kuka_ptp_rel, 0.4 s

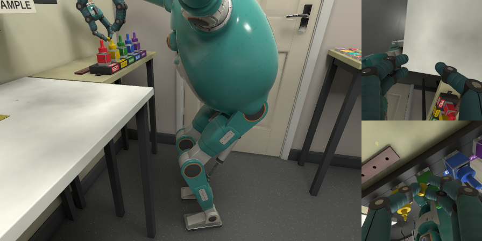R joints 123 76 -89 88 -56 104 -6, 468 -278 924, -43 7 -90, -65 -72 26, 8, tips 0 -10 144, 12 18 147, -12 12 146. L joints 133 95 -71 129 -57 100 57, 355 250 1015, 0 0 -100, 98 -17 0, 42, tips 0 30 146, 12 -29 147, -12 -29 146. Torso joints 365. Base. Camera 217 886 1056, -9 -88 -46, -100 10 1

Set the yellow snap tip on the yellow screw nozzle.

R: PTP_REL {A1 -3.62, A2 0.65, A3 6.10, A4 -1.02, A5 12.10, A6 -1.27, A7 -10.70}
R: GRIP(4.9)
L: GRIP(42.8)
